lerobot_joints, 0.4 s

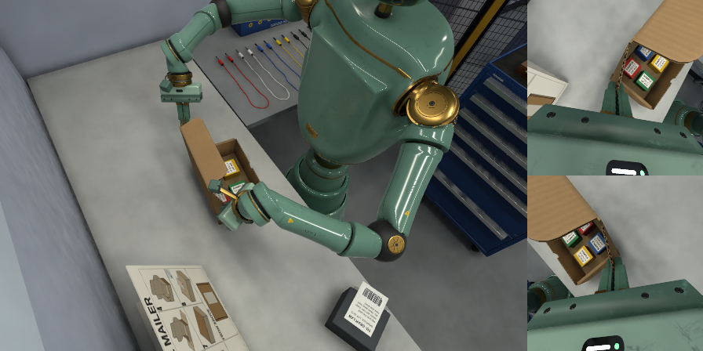R joints 60 47 -57 101 107 -86 10, 505 -174 174, 18 47 -87, 87 -49 -9, 2. L joints 58 38 -50 95 106 -95 8, 519 137 178, 14 -50 -85, -91 -41 9, 2. Torso joints 400. Base. Camera 687 482 945, -33 -43 -84, -87 49 10
{"right_j1.pos": 60.4, "right_j2.pos": 47.4, "right_j3.pos": -57.2, "right_j4.pos": 101.0, "right_j5.pos": 106.6, "right_j6.pos": -86.2, "right_j7.pos": 10.3, "right_grip.pos": 2, "left_j1.pos": 57.5, "left_j2.pos": 37.6, "left_j3.pos": -49.7, "left_j4.pos": 95.3, "left_j5.pos": 106.4, "left_j6.pos": -94.9, "left_j7.pos": 8.4, "left_grip.pos": 2, "t1.pos": 399.6, "forward.pos": 0.0, "left.pos": 0.0, "turn_left.pos": 0.0}

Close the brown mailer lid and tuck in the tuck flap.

{"right_j1.pos": 61.2, "right_j2.pos": 48.6, "right_j3.pos": -60.6, "right_j4.pos": 111.0, "right_j5.pos": 93.8, "right_j6.pos": -85.2, "right_j7.pos": 36.8, "right_grip.pos": 0, "left_j1.pos": 57.3, "left_j2.pos": 39.7, "left_j3.pos": -53.3, "left_j4.pos": 105.5, "left_j5.pos": 95.5, "left_j6.pos": -92.6, "left_j7.pos": 32.5, "left_grip.pos": 0, "t1.pos": 399.8, "forward.pos": 0.0, "left.pos": 0.1, "turn_left.pos": 0.0}
